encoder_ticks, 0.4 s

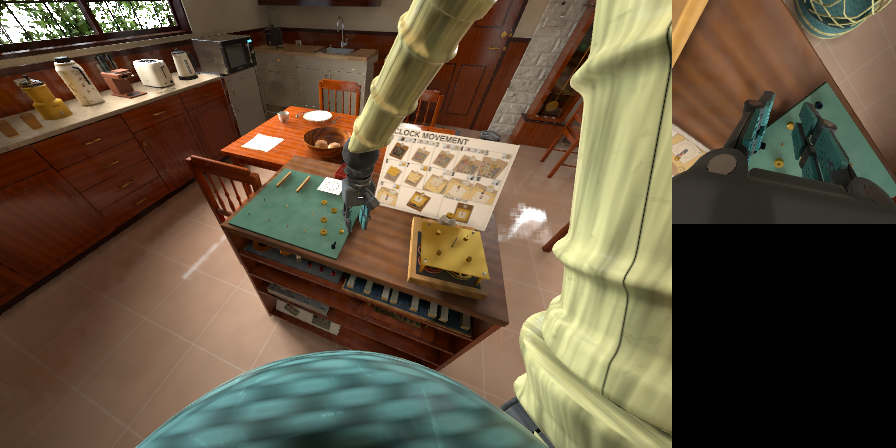R joints 151 0 12 121 -12 -31 16, 612 -126 116, -1 -1 -100, -8 100 -1, 36. Torso joints 607. Base. Camera 131 -9 607, 70 -8 -71, -11 -99 0
3767,2047,2185,3429,1915,1693,2232,36,607,0,0,2048

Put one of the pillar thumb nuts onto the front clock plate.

3703,2005,2246,3339,1913,1670,2212,36,607,0,0,2048
